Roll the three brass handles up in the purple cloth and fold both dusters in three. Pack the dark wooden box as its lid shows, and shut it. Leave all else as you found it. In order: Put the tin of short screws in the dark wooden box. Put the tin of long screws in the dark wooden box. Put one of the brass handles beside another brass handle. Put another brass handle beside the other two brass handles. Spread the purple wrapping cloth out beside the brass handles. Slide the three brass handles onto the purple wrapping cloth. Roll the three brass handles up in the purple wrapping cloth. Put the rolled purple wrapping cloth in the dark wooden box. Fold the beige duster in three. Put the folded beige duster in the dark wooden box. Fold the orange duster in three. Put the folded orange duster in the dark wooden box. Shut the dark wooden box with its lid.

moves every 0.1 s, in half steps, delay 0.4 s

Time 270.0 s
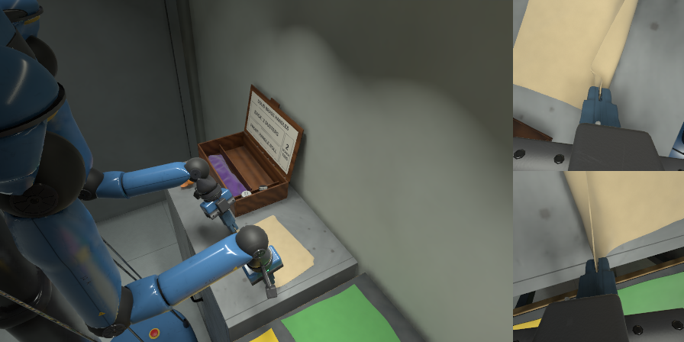C541 R509704370520597515586475545002e426658327 L481703415545585472427517433002e376658421

R512504510492498512500 L510506509497480518500
R512504510493496510500 L509506511497478516500
R512504510493496510500 L507506510497478516500
R510504507493498510500 L505504510497478516500
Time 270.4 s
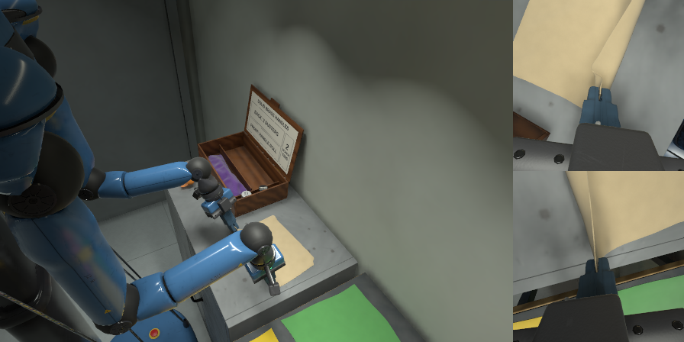C541 R510705371514598512587482546002e431658329 L482704417541588476434511425002e379658421

R510504509493498510500 L505504510497478516500
R510506509492496512500 L507506510497478516500
R514506510492496512500 L510506509499478518500
R516506511493498510500 L511508512499478518500
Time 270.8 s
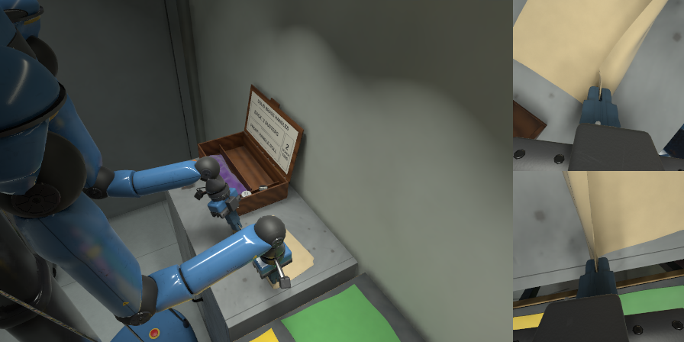C541 R513706374505600506587493549002e439657333 L484705419533593481449500414002e385657422

R513508512493498510500 L511510512497478516500
R513510512492498512500 L511510512497478516500
R514508510492496512500 L509508511497476516500
R514508510493496510500 L510510509497476516500
